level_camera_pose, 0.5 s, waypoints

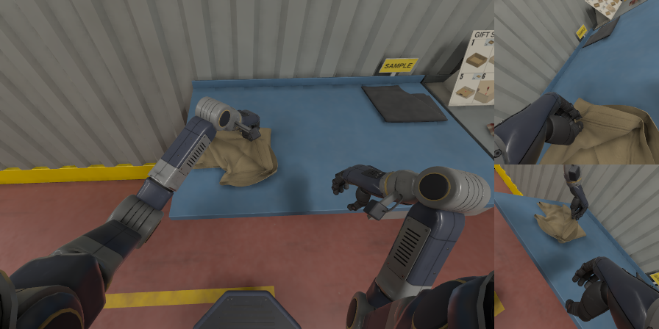R 254 494 265, 0 100 0, -41 0 91, 34, tips 15 22 124, 21 71 125, 4 71 125, -12 72 121, -27 74 109. L 12 526 514, 7 99 11, -58 13 -80, 0, tips 18 -47 122, 21 -60 127, 3 -51 124, -13 -49 122, -27 -50 110. Base. Head 0 53. Camera 1446, 0 80 61, 100 0 0
R563623316500600500459500591034t500500500i500500500m500500500r500500500l500500500 L503631378507599511442513420000t500500500i500500500m500500500r500500500l500500500 B500500500 E500500

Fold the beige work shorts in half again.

Ri500501500 L499630374513598518443522421000t503469481i499528487m501507496
